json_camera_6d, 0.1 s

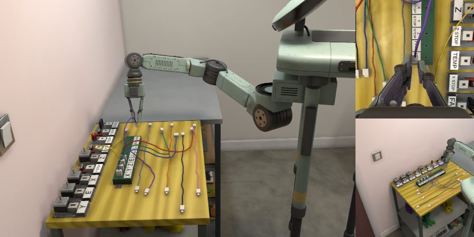R -177 -1 1553, 4 99 13, -100 4 3, 12. Base. Camera 754, -5 -91 -42
{"arm": {"position": [-0.177, -0.001, 1.553], "rotation": [-0.028, 0.132, -0.991, -0.999, 0.037, 0.033], "gripper": 0.012}, "base": [0.000, 0.000, 0.000]}

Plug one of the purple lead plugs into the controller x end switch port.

{"arm": {"position": [-0.192, 0.023, 1.506], "rotation": [-0.042, -0.039, -0.998, -0.999, 0.035, 0.041], "gripper": 0.000}, "base": [0.000, 0.000, 0.000]}
